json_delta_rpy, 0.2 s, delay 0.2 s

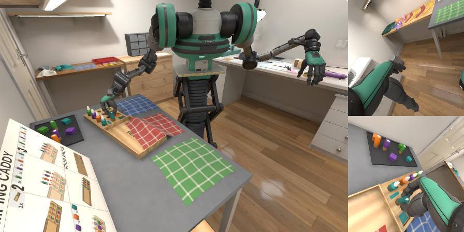R 126 -533 67, -3 3 -100, -35 -94 -2, 13, tips 15 31 124, 23 57 125, 6 61 125, -10 43 56, -22 42 51. L 240 503 221, 0 0 -100, -94 34 0, 96, tips 15 12 123, 21 -106 124, 4 -106 125, -13 -107 122, -28 -104 102. Base. Camera 940 -320 512, -84 14 -52, 18 98 -2

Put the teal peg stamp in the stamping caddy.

{"right": {"position": {"x": 0.0, "y": 0.0, "z": -3.5}, "grip": 0.00}}
